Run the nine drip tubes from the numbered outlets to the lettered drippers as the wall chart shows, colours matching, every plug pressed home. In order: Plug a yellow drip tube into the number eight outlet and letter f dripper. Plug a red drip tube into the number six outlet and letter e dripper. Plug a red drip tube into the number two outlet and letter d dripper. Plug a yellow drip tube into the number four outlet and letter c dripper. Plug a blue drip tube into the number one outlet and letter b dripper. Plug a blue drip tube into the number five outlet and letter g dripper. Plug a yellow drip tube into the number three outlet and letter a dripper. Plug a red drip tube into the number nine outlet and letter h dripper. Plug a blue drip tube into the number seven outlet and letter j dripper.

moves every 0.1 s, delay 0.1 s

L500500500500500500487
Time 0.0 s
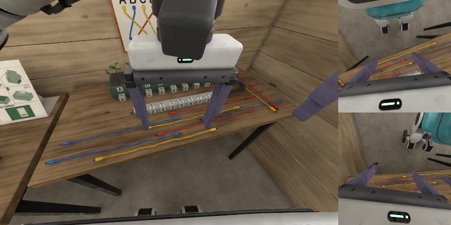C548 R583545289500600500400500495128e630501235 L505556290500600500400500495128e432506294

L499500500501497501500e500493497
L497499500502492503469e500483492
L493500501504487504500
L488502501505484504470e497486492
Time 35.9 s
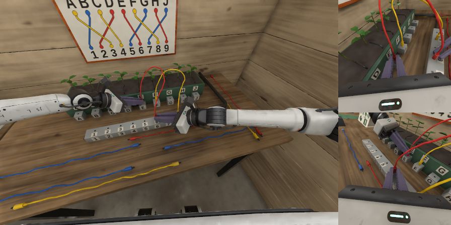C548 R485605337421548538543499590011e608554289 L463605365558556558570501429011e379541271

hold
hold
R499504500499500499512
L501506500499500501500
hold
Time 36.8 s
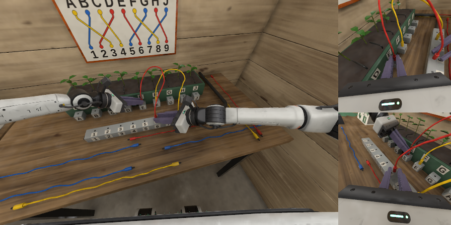C548 R485605337422550537543500590023e608553290 L463604365558556558570501429011e379540271

R494498503500500500477
R495498503
hold
hold
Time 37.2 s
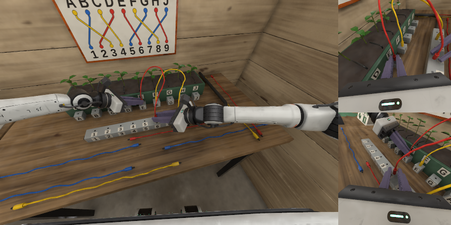C548 R484604337422550537543500590023e606552291 L463604365558556558570501429011e379540271

hold
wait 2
R500501500499500500500
hold
hold
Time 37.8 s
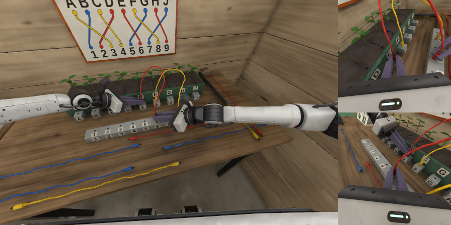C548 R484604337422550538543500590011e606553291 L463604365558556558570501429011e379540271

R500500500
hold
R501502499
R502506498
R503512498
R504518498e501505498
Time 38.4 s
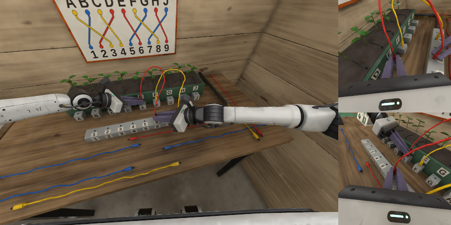C548 R484604337422549538543499590011e606553291 L463604365558556558570501429011e379540271

R503519498e498502501
R502518499
R501512499
R500507500
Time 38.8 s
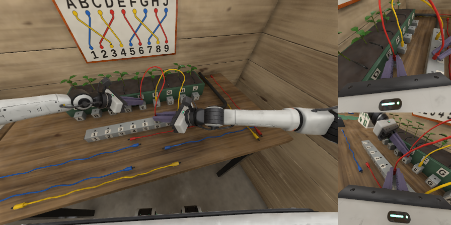C548 R484604338420547538543499590011e607555290 L463605365558556559570501429011e379540271

R500505499
hold
hold
R500505499499500499512 L501506500498500501512
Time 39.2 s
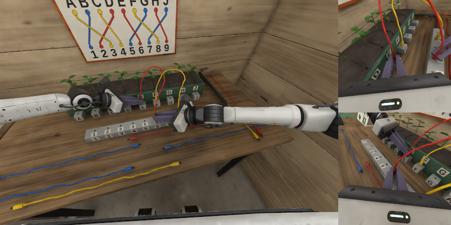C548 R484604337422549538543500590011e606553291 L463604365558556558570501429011e379540271

hold
hold
L500503502500500500500
hold
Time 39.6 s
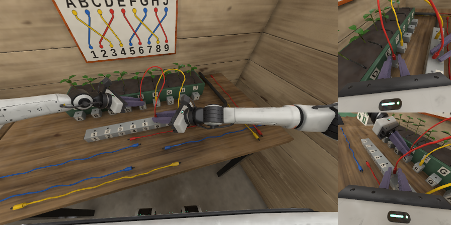C548 R484605337422550538543500590023e606553291 L463605364558557558570500429023e379540271

hold
R504499499 L497499499
R513491495 L490491493
R520483491499499498500 L486477488499500502500
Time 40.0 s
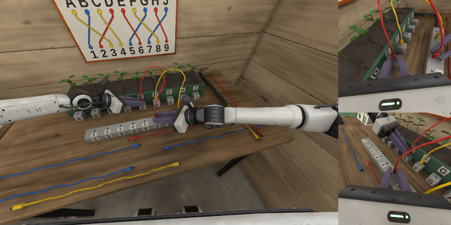C548 R485605336422550537543500590023e607552290 L462605363558558558570500429023e379540270

R521481490499498493500 L490461488498502505500
R522483492499497487500 L494453492497504508500
R524484494499496484500e498438500 L497451494496504510500e501470498
R526484495498495483500e496438496 L498450493496504511500
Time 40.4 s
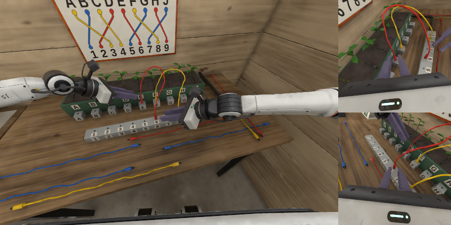C548 R495596332428561534540496592023e612537288 L457587359555564554568504426023e375533264

R528484497498495482500e496452493 L499451491495505511500
R529485498498495481500 L499455489495505512500
R530486499498495481500 L500461487495504512500
R532487500498495481500 L501467484494504512500
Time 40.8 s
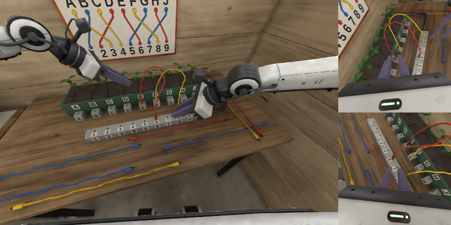C548 R507590331445578528531488594023e612517285 L457566354546576546561510421023e378520266

R533488502498495481500 L500471482494504512500
R534489504498495481500 L501478479495504512500
R535490505498495481500 L501484477495503512500
R536491506498495482500e491484499 L501491475494503512500
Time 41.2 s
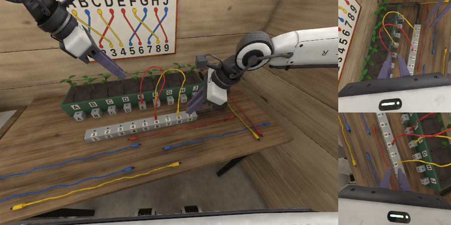C548 R522584332467592522520484597023e611509283 L457555346533587537554514417023e383510268

R537493507498495482500 L502498474493504512500
R538496508498495481500 L502505474493504512500
R538499508498495481500 L501511474493503513500e512486504
R538501509498495481500 L501517473493503513500e513488505
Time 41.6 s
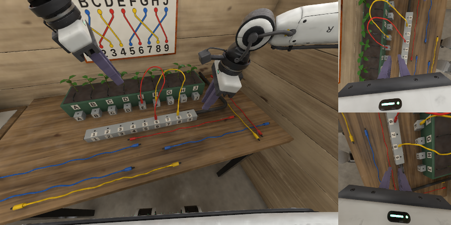C548 R539582335491598518507483598023e607504283 L458555334518595526547515413023e388504270

R538503509499495481500 L502523473493503512500e512493507
R537506509499496482500 L502529475493503512500
R537509510499496482500 L502534478492503512500
R537513510498495482500 L502538480492503512500
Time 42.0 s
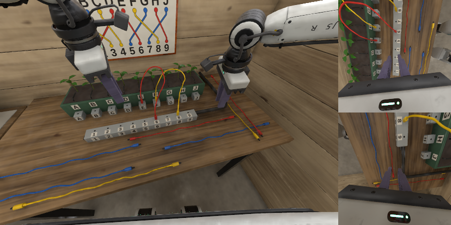C548 R556584339518597516496485599023e603501284 L459566323500599516540514409023e393500273

R535517509498495482500e491509512 L502542483492503512500
R532519508499495482500e492515514 L502543486492503512500
R530522508499495482500e492520515 L502544490492504512500
R528524507499495482500e490522516 L502544493491504512500
